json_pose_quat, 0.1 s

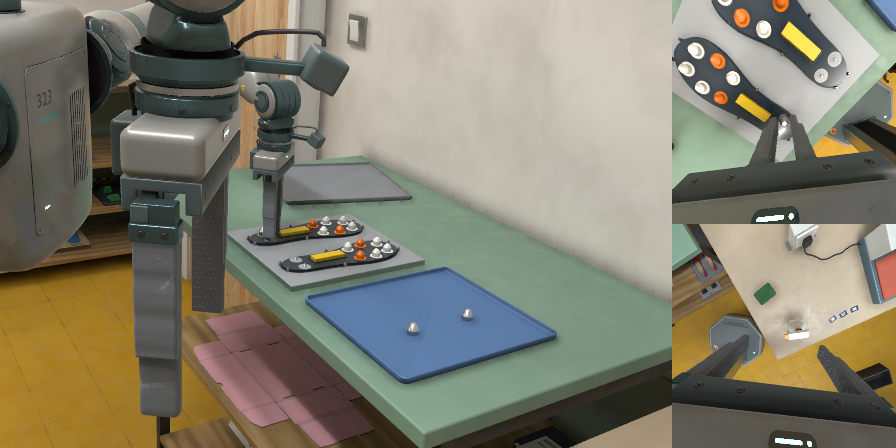R 393 -455 321, 0 0 -100, 0 -100 0, 128. L 341 477 42, 0 0 -100, -15 -99 0, 23. Base. Camera 503 -921 595, -2 93 -36, 100 5 7
{"right": {"position": [0.393, -0.455, 0.321], "rotation": [0.001, -1.000, 0.000, 0.001], "gripper": 0.128}, "left": {"position": [0.341, 0.477, 0.042], "rotation": [0.002, -0.997, 0.077, 0.001], "gripper": 0.023}, "base": [0.000, 0.000, 0.000]}

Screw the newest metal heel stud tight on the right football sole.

{"left": {"position": [0.341, 0.477, 0.045], "rotation": [0.002, -0.970, -0.243, 0.002]}}
